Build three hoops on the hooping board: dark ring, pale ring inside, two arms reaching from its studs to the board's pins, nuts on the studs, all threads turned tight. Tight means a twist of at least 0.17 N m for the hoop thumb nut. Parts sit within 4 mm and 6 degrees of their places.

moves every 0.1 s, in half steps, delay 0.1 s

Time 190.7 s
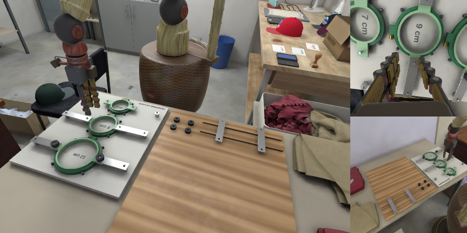C540 R432616403499600500497500400038e472463458

R638494492500448497500
R637498490500448497500
R638498492500448497500
R638500492500448497500
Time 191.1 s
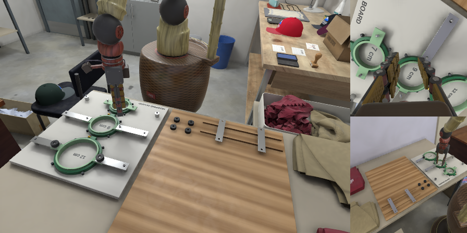C540 R463615401499600500537501407038e485460458

R640504491499448498500
R639508489498448497500
R633514491499450496500
R621520492500454497500
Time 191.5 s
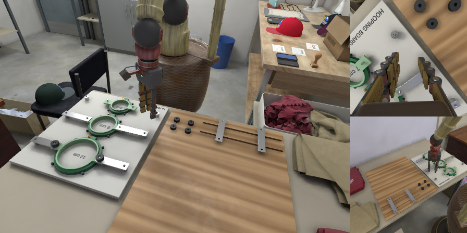C540 R487616399499600500564501423038e497460457

R592528494500464497500
R553536498499480496500
R520532500499492496500
R504518502
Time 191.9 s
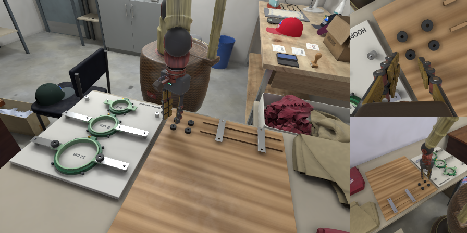C540 R503623398499600500578501438038e502464452

hold
hold
R501506502
R500514500
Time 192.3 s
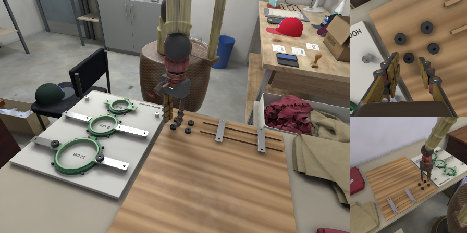C540 R503624398500600500579500438038e502464451

R498522501
R500522503
R501518504
R501510502
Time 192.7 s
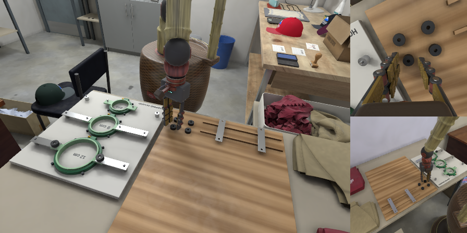C540 R503629398500600500579500438038e502467447

R498504501
R500502503
hold
hold
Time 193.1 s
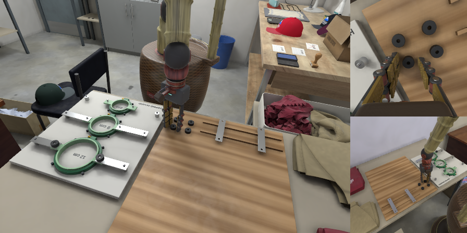C540 R503630398500600500579500438038e502468446

hold
R498496501500500500479
hold
hold
hold
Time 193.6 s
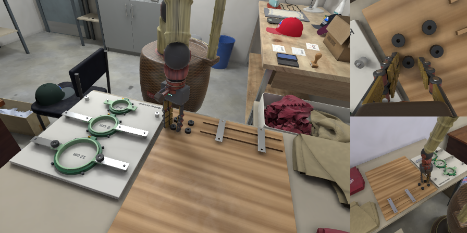C540 R503630398500600500579500438037e502468446

hold
hold
hold
hold
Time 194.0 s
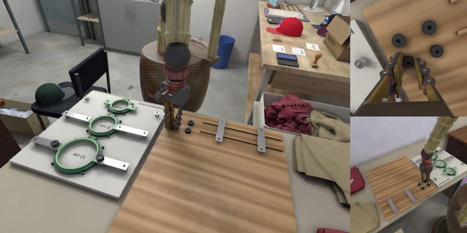C540 R503630398500600500579500438022e502468446

hold
R500498503500500500494
R500488503
R497470502
R483448500
R460430497
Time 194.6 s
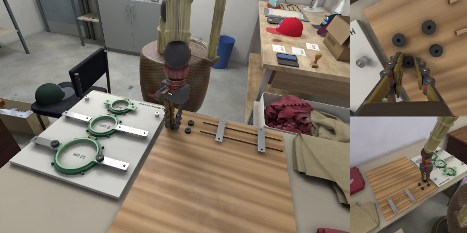C540 R503627398500600500579500438022e502465450

R431428494
R407436489
R390454487
R383468482
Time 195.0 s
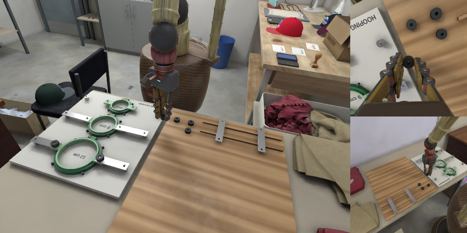C540 R486613395501600500579499438022e494460457

R381484484
R379494485
R389508488
R403522490
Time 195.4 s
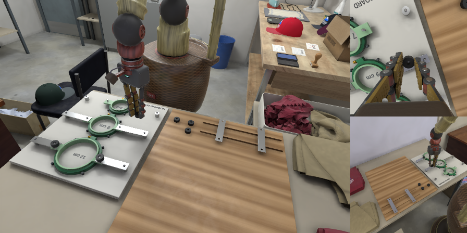C540 R465612392501600500579499438022e484462454

R432534493
R466538498
R491532502
hold
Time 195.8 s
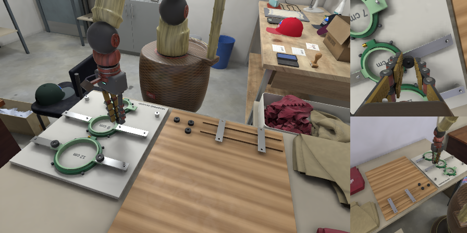C540 R454619390501600500579500438022e478467449

R500502503498500501500
hold
hold
hold
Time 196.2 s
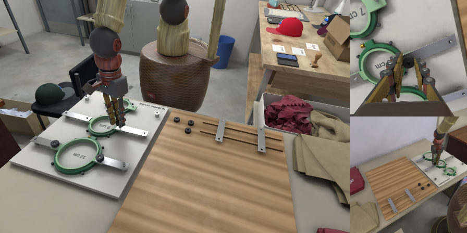C540 R454620390500600500579500438022e478467449

hold
R500500503
R500502503
R500506503
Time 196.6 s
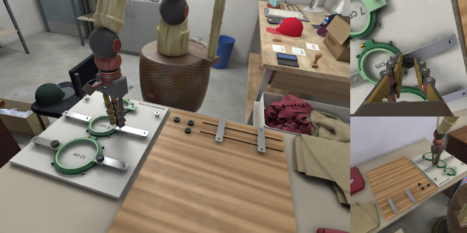C540 R454621390500600500579500438022e478467448

R498504501
R500502503
R500498503
R500498503
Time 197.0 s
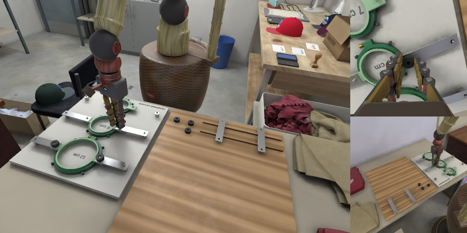C540 R454622390500600500579500438022e478468448

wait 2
R501498504
R502498506
R503498508
R502498506
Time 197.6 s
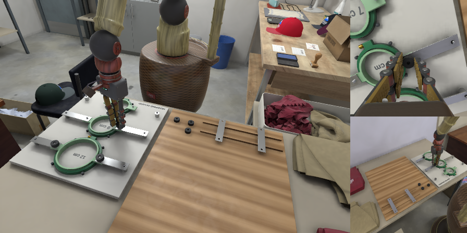C540 R454622390500600500579500438022e478468448

R501500504
hold
R500500503
R500500503500508500500
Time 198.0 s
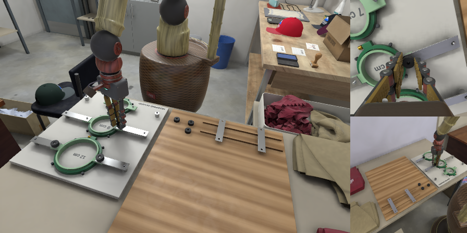C540 R454623391500600500579500438022e478468448

R500498503500550500500
R500498503500596500500
R500498503500624500500
R500498503500628500500
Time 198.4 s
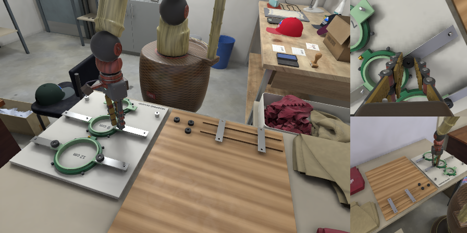C540 R454623391500600500546500411022e478468448

R500498503499630498500
R498498504499630498500
R498498504500630500500
R498498504500628500500
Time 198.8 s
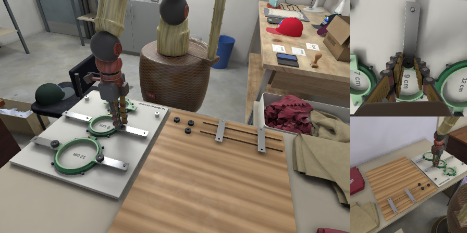C540 R454623391500600500449500414022e478468448

R501498504500628500500
R501496504499630498500
R501496504499630498500
R501496504499630498500
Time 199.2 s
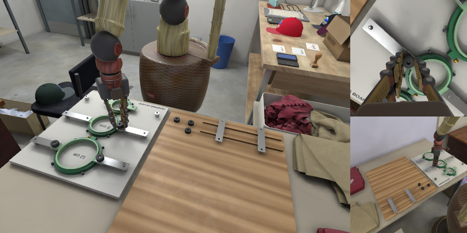C540 R454623391500600500403500475022e478468448

R500498503500630500500
R500498503500630500500
R500498503500630500500
R501496504499630498500
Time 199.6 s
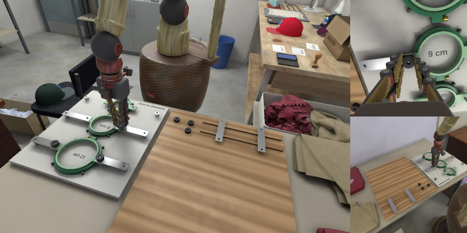C540 R454623391500600500420500560022e478468448

R501496504499630498500
R500496503499630498500
R500498503500630500500
R500498503500628500500
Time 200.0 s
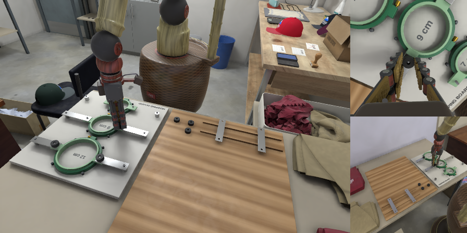C540 R454623391500600500497500600022e478468448

R500498503500628500500
R500496503500630500500
R498496501498630501500
R498496501498622501500
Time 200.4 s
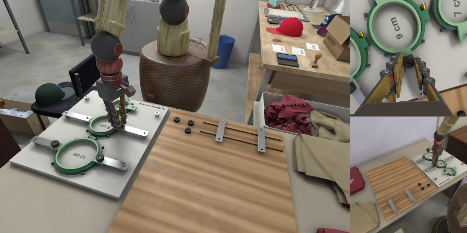C540 R454623391500600500576499565022e478468448

R500496503498580501500
R500496503500534500500
hold
hold
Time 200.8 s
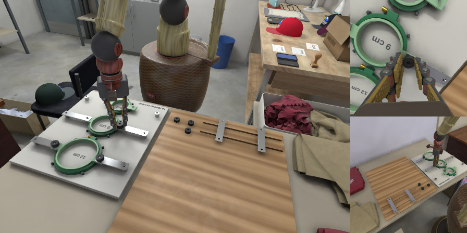C540 R454623391500600500597500524022e478468448

R500496503498500501510
hold
hold
hold
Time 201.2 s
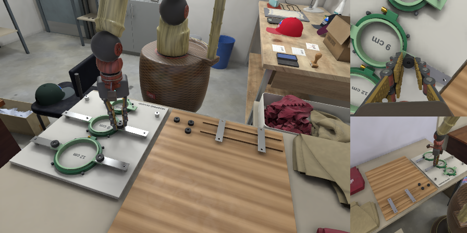C540 R454623391500600500597500524022e478468448

hold
hold
Re489496478
hold
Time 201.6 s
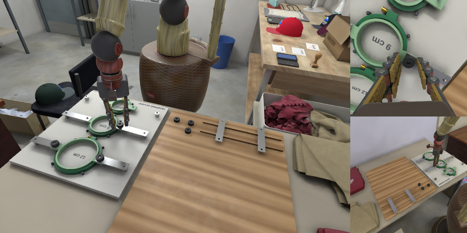C540 R454623391500600500597500524033e478468447

R501498502500492500500
R500498503500450500500
R499496506500404500500
R499496506500376500500
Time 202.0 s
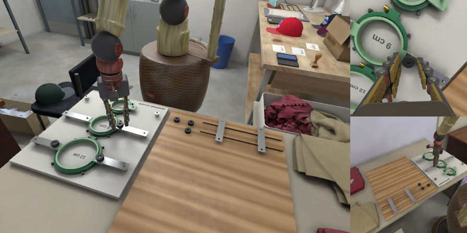C540 R454623391500600500585500553032e478467447

R500496503500372500500
R500498503501370502500
R500498503501370502500
R500498503500370500500
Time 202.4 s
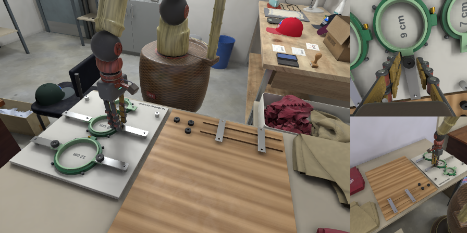C540 R454623391500600500511500599032e478468447

R497496502500370500500
R497496502500370500500
R500496503500372500500
R500496503500372500500
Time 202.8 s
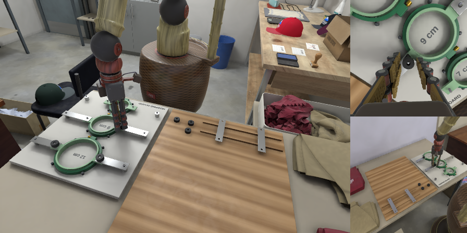C540 R454623391500600500438500578032e477468447

R500496503500370500500
R498498501498370501500
R500498500498370501500
R501498502501372502500
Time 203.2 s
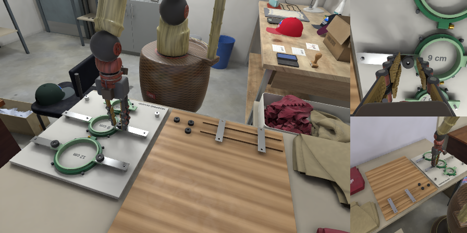C540 R454623391500600500400500501032e477468447

R501496502501370502500
R500496503500370500500
R500496503500370500500
R500496503498372501500
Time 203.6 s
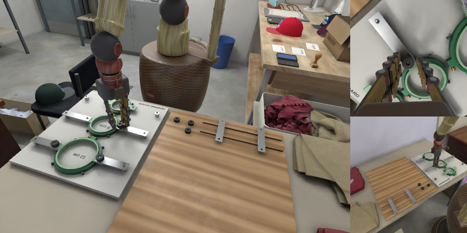C540 R454623391500600500446500416032e477468447

R501496502498372501500
R501496502500370500500
R501498502501370502500
R500498503500370500500
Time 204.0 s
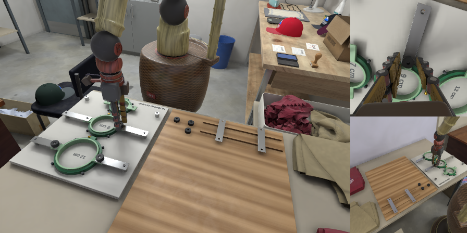C540 R454623391500600500532500405032e478468447

R500496503500380500500
R500496503500420500500
hold
hold
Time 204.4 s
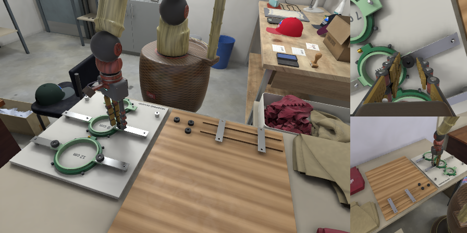C540 R454623391500600500579500438032e478468447

hold
R500496503500500500485
hold
hold
hold
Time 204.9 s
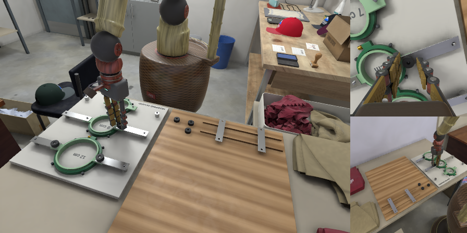C540 R454623391500600500579500438029e478468447

hold
hold
hold
R500496503498500501493
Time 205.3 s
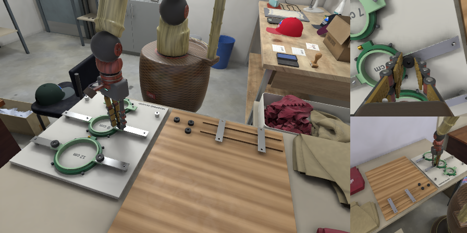C540 R454623391500600500579500438023e478468447

R500496503498508501504
R500496503499550498500
R500498503499596498500
R500498503499624498500
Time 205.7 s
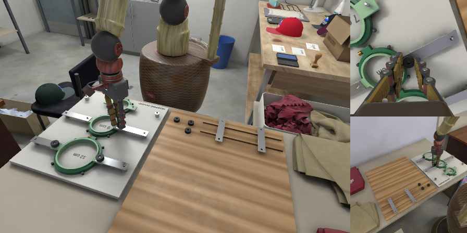C540 R454623391500600500546500411023e478468447

R500496503500628500500
R501496502500630500500
R500496500499630498500
R500496503499630498500
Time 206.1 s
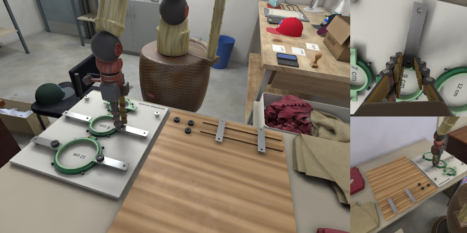C540 R454623391500600500470500405023e478468447

R498496504499630498500
R498498504500630500500
R500498503500630500500
R500496503499628498500
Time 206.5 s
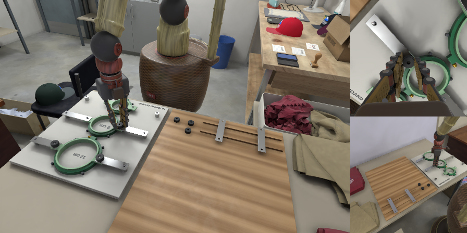C540 R454623391500600500407500464023e478468447

R500496503499628498500
R500496503499630498500
R501498504500630500500
R501498504500630500500
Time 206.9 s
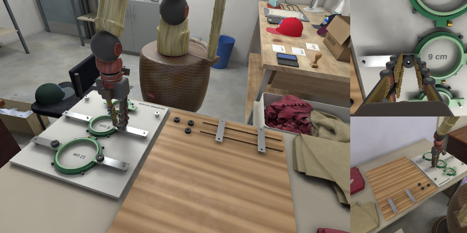C540 R454623391500600500414500550023e478468447

R499498506499630498500
R498498504499630498500
R499498506499630498500
R499498506500630500500
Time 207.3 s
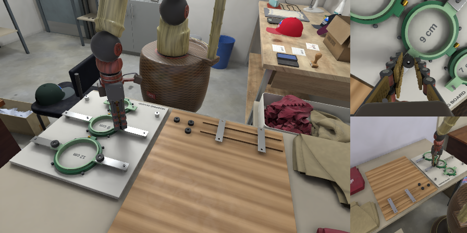C540 R454623391500600500485500599023e478468447

R499498506500630500500
R499498506500630500500
R499498506500630500500
R499498506500628500500
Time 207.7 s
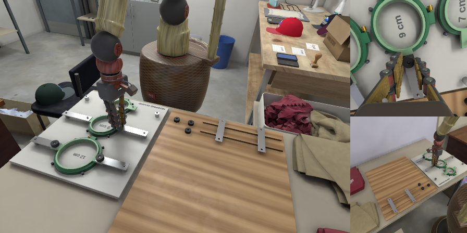C540 R454623391500600500576500565023e478468447

R499498506500620500500
R499498506500580500500
R499498506500534500500
hold
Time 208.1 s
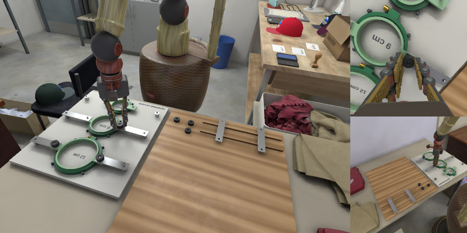C540 R454623391500600499597500524023e478468447

hold
R499496506500500500510
Re491498482
hold
hold
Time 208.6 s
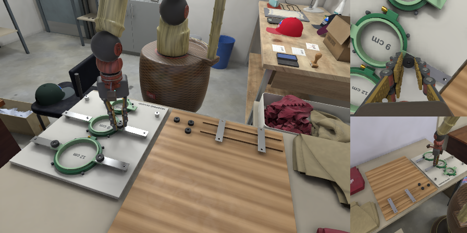C540 R454623391500600499597500523023e477467447

hold
hold
hold
hold
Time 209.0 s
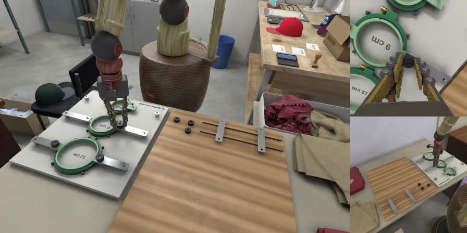C540 R454623391500600499597500523024e477467447

R500498503
hold
R501498502500490500500
R500496503501450502500
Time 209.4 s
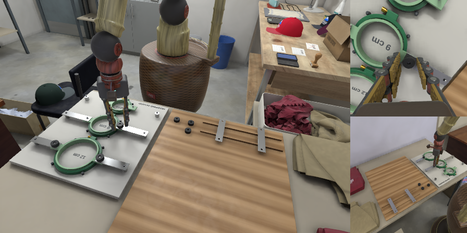C540 R454623391500600500596500528033e477468447

R500496503501404502500
R500496503500378500500
R500496503500372500500
R498496504500370500500
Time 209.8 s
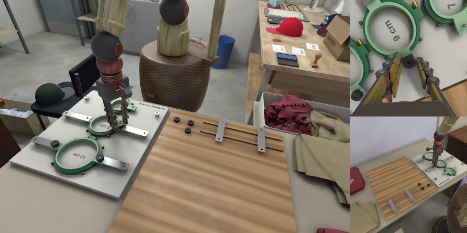C540 R454623391500600500544500590033e477468447

R500496503500370500500
R500498503500370500500
R500498503500370500500
R500498503500370500500
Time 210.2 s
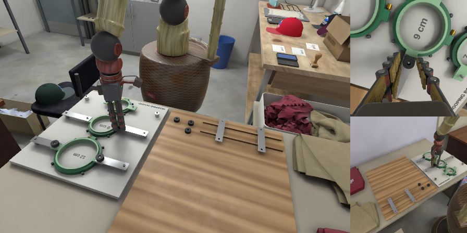C540 R454623391500600500467500595033e477468447

R500496503500372500500
R498496501498372501500
R498496501498370501500
R500496503501370502500
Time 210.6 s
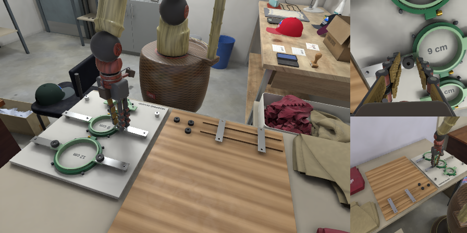C540 R454623391500600499406501534033e477468447

R500498503501370502500
R500498503500370500500
R500498503500370500500
R501496502498372501500
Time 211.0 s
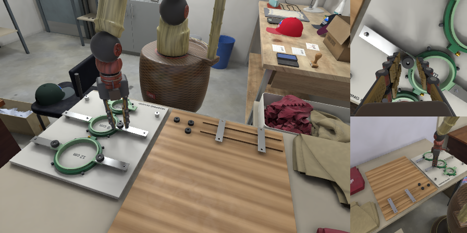C540 R454623391500600500421500438033e477468447

R500496500498372501500
R501496502500370500500
R500496503501370502500
R501498502501370502500
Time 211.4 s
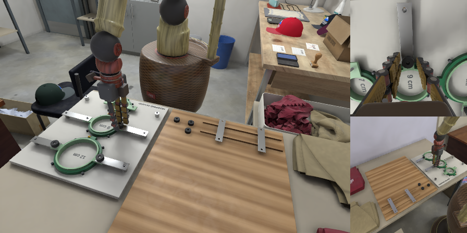C540 R454623391500600500488500401033e477468447

R501498502498372501500
R501498504500372500500
R501496504500378500500
R500496503500420500500
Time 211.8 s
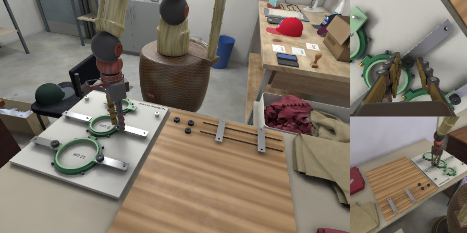C540 R454623391500600500575500434033e478468447

R501496502500466500500
R500496503
hold
hold
R500496503500500500485
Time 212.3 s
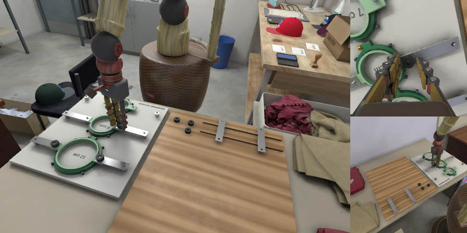C540 R454623391500600500579500439033e478468447

hold
hold
hold
hold
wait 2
